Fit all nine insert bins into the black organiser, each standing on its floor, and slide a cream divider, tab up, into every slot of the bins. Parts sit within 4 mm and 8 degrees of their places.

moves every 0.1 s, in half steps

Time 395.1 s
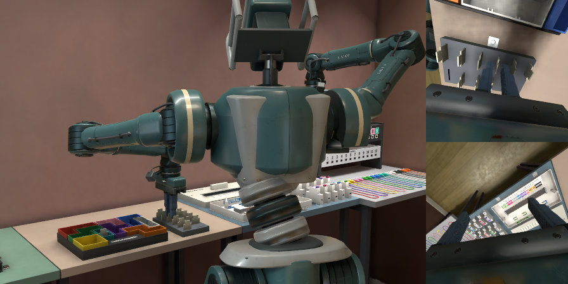C509 R583557673500600500403500477110e637492622 L465624647500600500441500580016e410555598

hold
hold
hold
L500498500
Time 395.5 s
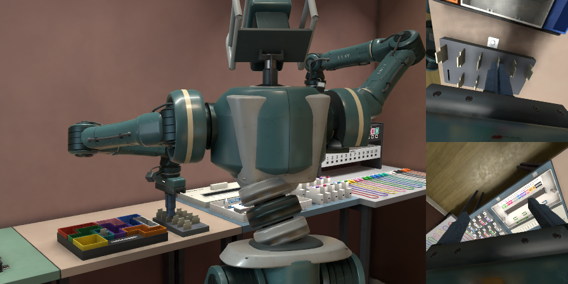C509 R583557673500600500403500477110e637492622 L465625647500600500441500580001e410555598

L500490500
L500478500
L498460499
L495446497500496500500
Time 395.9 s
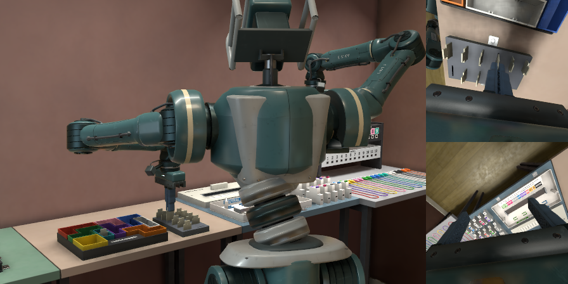C509 R583557673500600500403500477110e637492622 L465618647500600500440500580001e409553598

L476454489500482500500
L455472481500468500500
L431488470500452500500
L414496463500438500500
